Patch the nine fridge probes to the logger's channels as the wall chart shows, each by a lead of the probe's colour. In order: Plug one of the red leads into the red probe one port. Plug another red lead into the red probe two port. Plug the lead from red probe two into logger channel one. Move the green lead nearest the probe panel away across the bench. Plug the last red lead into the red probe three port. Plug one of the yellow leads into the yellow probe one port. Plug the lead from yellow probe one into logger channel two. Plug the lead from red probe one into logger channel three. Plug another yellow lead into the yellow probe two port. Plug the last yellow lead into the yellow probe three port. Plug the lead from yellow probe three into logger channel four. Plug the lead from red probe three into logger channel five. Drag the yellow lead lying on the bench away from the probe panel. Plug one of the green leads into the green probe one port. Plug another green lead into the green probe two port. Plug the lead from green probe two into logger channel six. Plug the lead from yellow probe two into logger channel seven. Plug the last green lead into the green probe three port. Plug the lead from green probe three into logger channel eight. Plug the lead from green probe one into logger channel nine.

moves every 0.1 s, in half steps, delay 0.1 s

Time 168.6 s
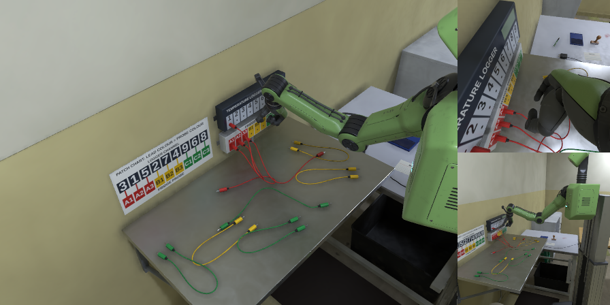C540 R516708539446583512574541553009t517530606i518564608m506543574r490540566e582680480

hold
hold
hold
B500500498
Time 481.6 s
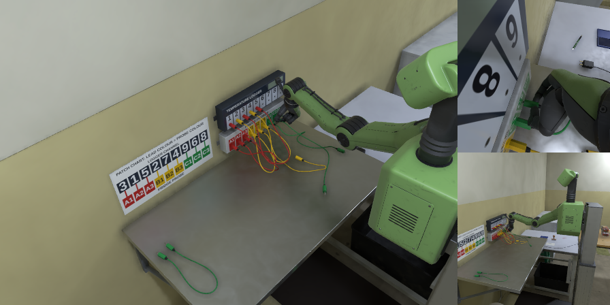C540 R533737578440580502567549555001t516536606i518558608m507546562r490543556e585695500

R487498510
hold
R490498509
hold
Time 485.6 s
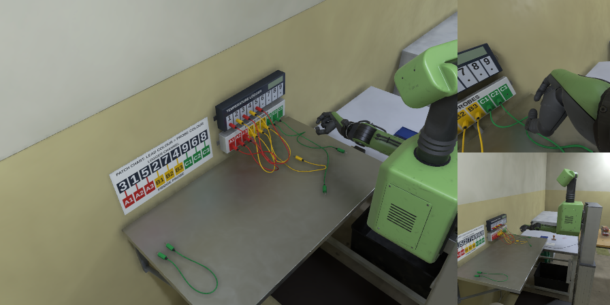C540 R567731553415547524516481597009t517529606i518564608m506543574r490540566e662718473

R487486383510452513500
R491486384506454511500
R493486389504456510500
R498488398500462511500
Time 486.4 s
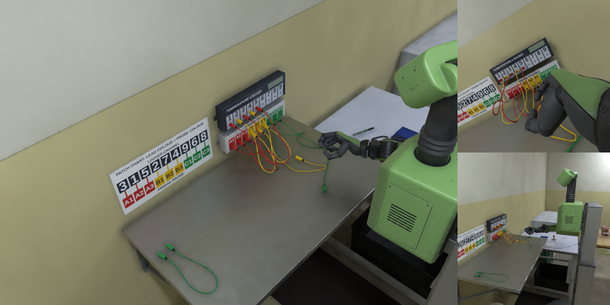C540 R564726514408535482472476593009t517529606i518564608m506543574r490540566e679706468

hold
hold
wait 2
B500500505
B500500518
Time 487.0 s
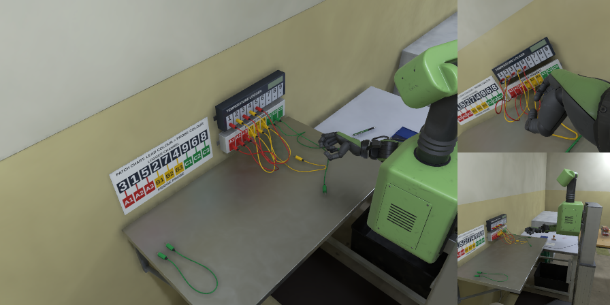C540 R564726514408535481472476593009t517529606i518564608m506543574r490540566e679706469

B500500537
B500500553
B500500560
B500500558
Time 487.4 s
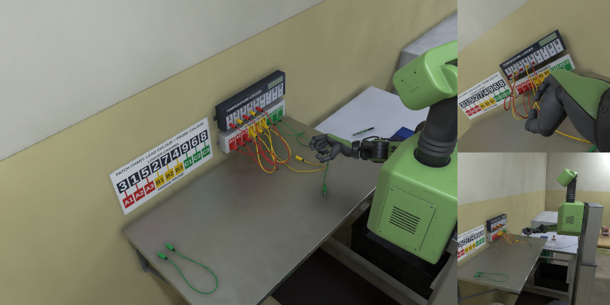C540 R551726509411535471461476589009t517529606i518564608m506543574r490540566e668706478

B500500548
B500500532
hold
hold
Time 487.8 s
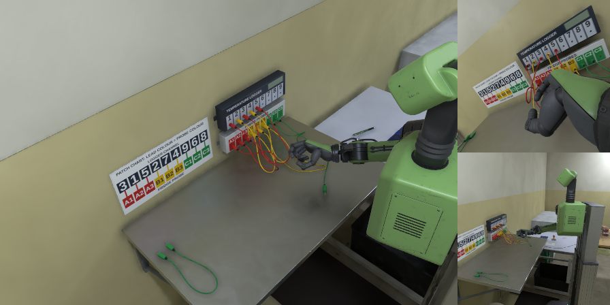C540 R537726502415535460450476583009t517529606i518564608m506543574r490540566e659706485

hold
R500500500
hold
hold
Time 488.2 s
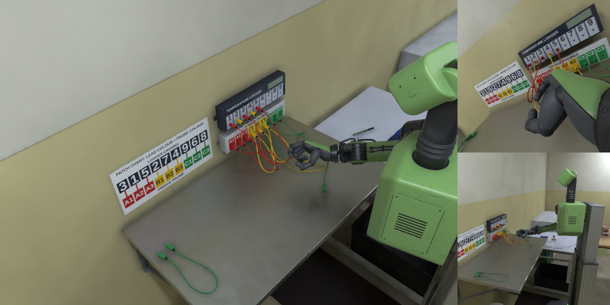C540 R537726502415535460451476584009t517529606i518564608m506543574r490540566e660706484

R500502500
R500514500e500514500
R500530500e500530500
R498542499e500542500
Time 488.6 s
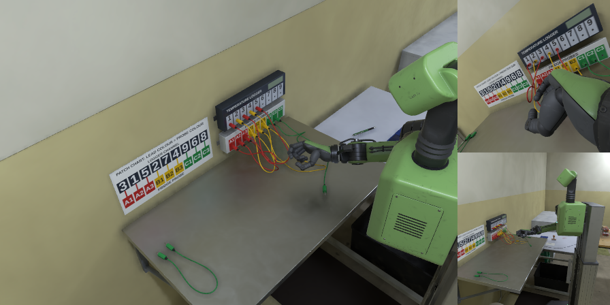C540 R537728502415535460451476584009t517529606i518564608m506543574r490540566e660709484

R498542499e499544502
R498534499e499536502
R500516500
hold
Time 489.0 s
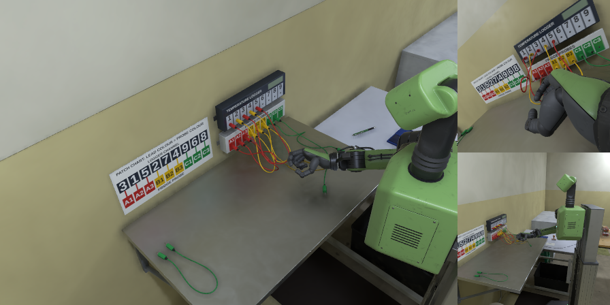C540 R537736502415535460451476584009t517529606i518564608m506543574r490540566e660716484

hold
hold
hold
R508502503506492499500
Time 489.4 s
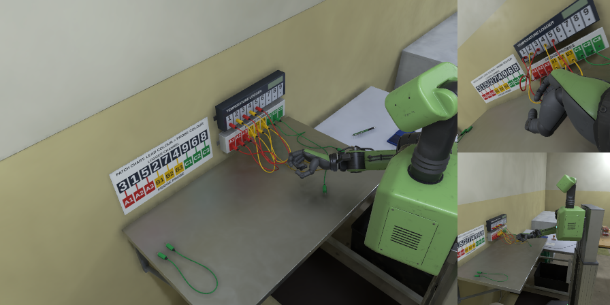C540 R537736502415535460451476584009t517529606i518564608m506543574r490540566e660716484

R517504507511482495500
R530504514515472493500
R539504518519464491500
R545500520520456490500
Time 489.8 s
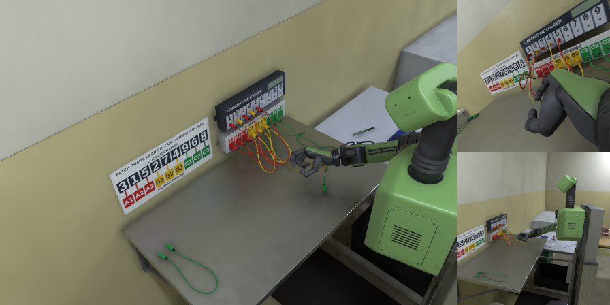C540 R543737504425543449435470570009t517529606i518564608m506543574r490540566e661703494

R549492521518452488500
R549486521515452486500
R550480519514452483500
R550474519513450482500
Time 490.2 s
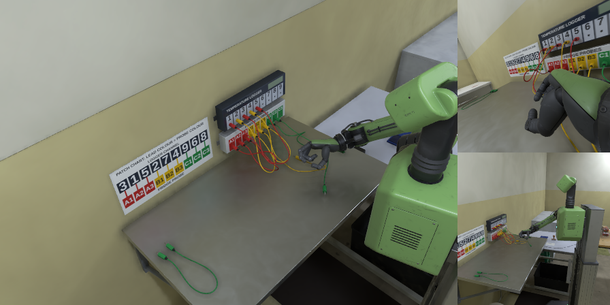C540 R554735508451556433413471540009t517529606i518564608m506543574r490540566e656680508

R550470523511452481500
R547472527511452478500
R543478526513456475500
R535502520516464474500
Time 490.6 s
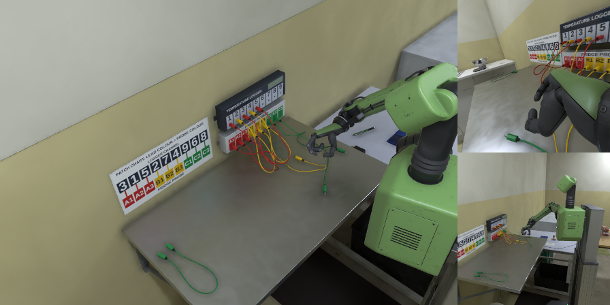C540 R566731513485567428401484506009t517529606i518564608m506543574r490540566e643660516

R523526512518476478500
R512542501517490487500
R503540495512500494500
R502526494507502497500
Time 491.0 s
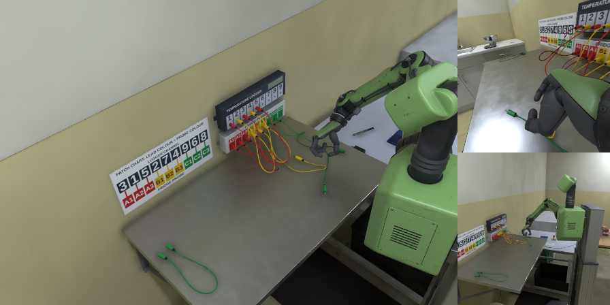C540 R570738514499576435400494495009t517529606i518564608m506543574r490540566e635654518

hold
hold
hold
hold
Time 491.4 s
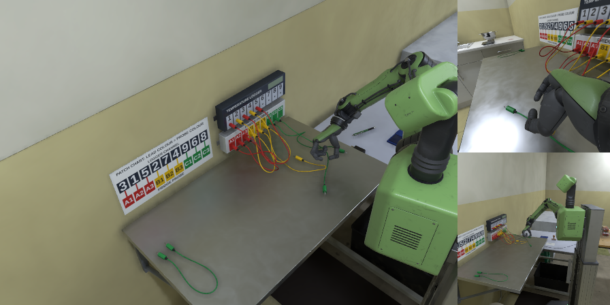C540 R570739514499576436400495496009t517529606i518564608m506543574r490540566e634654518

R494512484
R490524463503502500500
R485538438507504497500
R484544422510506497500
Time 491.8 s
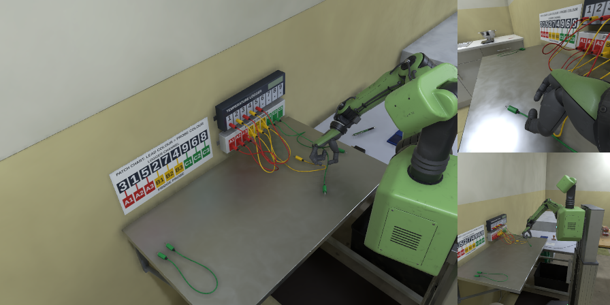C540 R568744507499578437400496497009t517529606i518564608m506543574r490540566e635655518

R488548425514508498500
R491546440517510497500
R496538465518512496500
R498528486517510497500
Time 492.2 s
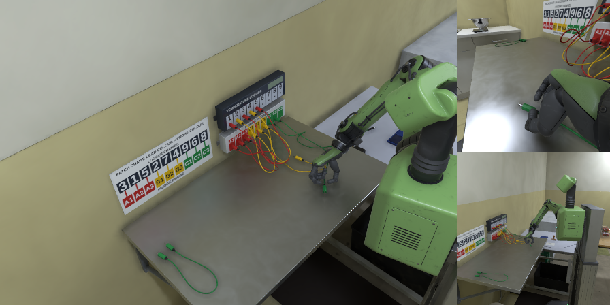C540 R566753495497584446400499503009t517529606i518564608m506543574r490540566e636658518

R500520497514508498500
R500514500510506497500
R500508500
Rt500500501
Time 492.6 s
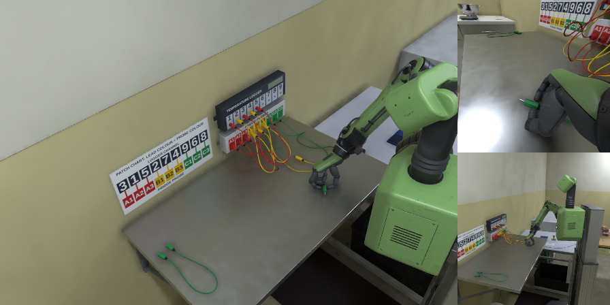C540 R566756495496588452400500507009t518530605i518564607m506543574r490540566e637659518

hold
R502502501t500504501i500496501
hold
Rt499504501i500496501
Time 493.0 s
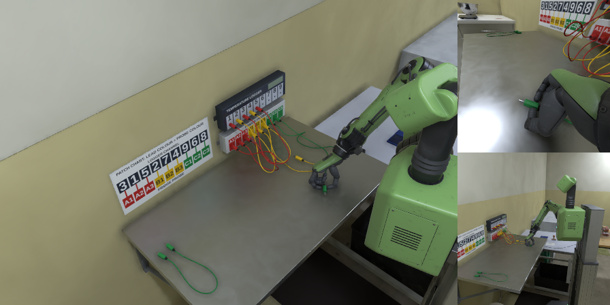C540 R566756495496588453400500507005t518532606i518561607m506543574r490540566e637659518

Rt499503500i500496500
Rt499501500i500495500
Rt499500499i500498499
Rt500505497i501494497m500500497r500500498
